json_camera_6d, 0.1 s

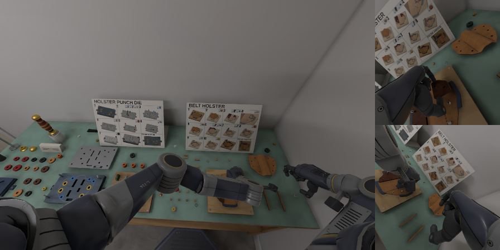R 425 235 561, 0 67 74, -37 -69 62, 35, tips 15 13 111, 15 81 112, 6 43 74, -10 41 66, -21 39 60. L 247 290 716, 4 67 74, -2 74 -67, 26, tips 16 -19 107, 16 -75 107, 6 -45 63, -10 -43 56, -22 -42 51. Base. Head 3 48. Camera 768, 0 -67 -74
{"right": {"position": [0.425, 0.235, 0.561], "rotation": [-0.928, 0.276, -0.251, -0.373, -0.690, 0.620], "gripper": 0.035, "thumb": [0.015, 0.013, 0.111], "index": [0.015, 0.081, 0.112], "middle": [0.006, 0.043, 0.074], "ring": [-0.010, 0.041, 0.066], "little": [-0.021, 0.039, 0.060]}, "left": {"position": [0.247, 0.290, 0.716], "rotation": [0.999, -0.013, -0.036, -0.015, 0.738, -0.674], "gripper": 0.026, "thumb": [0.016, -0.019, 0.107], "index": [0.016, -0.075, 0.107], "middle": [0.006, -0.045, 0.063], "ring": [-0.010, -0.043, 0.056], "little": [-0.022, -0.042, 0.051]}, "base": [0.000, 0.000, 0.000], "head": [0.052, 0.838]}

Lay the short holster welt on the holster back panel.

{"right": {"position": [0.425, 0.235, 0.561], "rotation": [-0.928, 0.276, -0.251, -0.373, -0.690, 0.620], "gripper": 0.035, "thumb": [0.014, 0.013, 0.110], "index": [0.015, 0.081, 0.111], "middle": [0.006, 0.043, 0.074], "ring": [-0.010, 0.041, 0.066], "little": [-0.021, 0.039, 0.059]}, "left": {"position": [0.247, 0.291, 0.717], "rotation": [0.999, -0.013, -0.036, -0.015, 0.738, -0.674], "gripper": 0.011, "thumb": [0.017, -0.024, 0.105], "index": [0.017, -0.069, 0.106], "middle": [0.006, -0.044, 0.063], "ring": [-0.010, -0.043, 0.056], "little": [-0.021, -0.041, 0.052]}, "base": [0.000, 0.000, 0.000], "head": [0.054, 0.838]}
